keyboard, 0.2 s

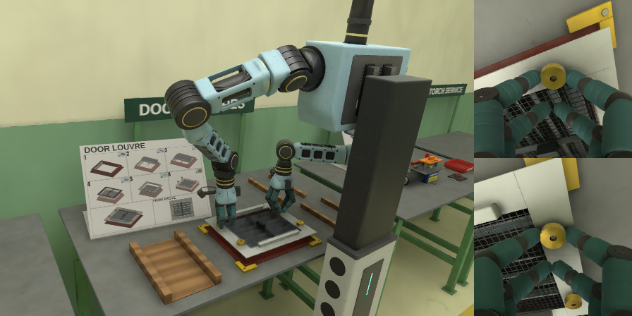R 212 626 1185, 3 100 -9, 94 0 35, 22, tips 19 -19 131, 19 19 132, -19 6 128, -19 -9 128. L 16 626 1060, 8 100 1, -22 1 98, 22, tips 19 19 132, 19 -19 132, -19 -10 128, -19 9 129. Base. Camera 685, 3 35 94, 100 -9 0

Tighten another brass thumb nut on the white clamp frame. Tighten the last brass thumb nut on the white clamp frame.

R> w1 z8 thumb 0 -5 0 index 0 4 -1 middle 0 4 0 ring 0 -4 0 L> w1 e1 z9 thumb 0 5 0 index 0 -5 0 middle 0 -5 1 ring 0 6 1
